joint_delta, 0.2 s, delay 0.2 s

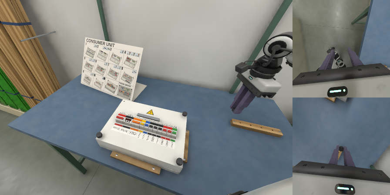R joints 122 90 -114 105 -88 98 -54, 360 -494 106, -1 -1 -100, 93 -36 0, 18. L joints 106 77 -87 119 102 -104 -69, 360 352 163, 0 0 -100, 92 -38 0, 55. Torso joints 347. Base. Camera 150 -25 473, 71 -23 -66, -30 -95 0

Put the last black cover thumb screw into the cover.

R497350458514565423392482 L501500501499501499500500 T499 B500500500
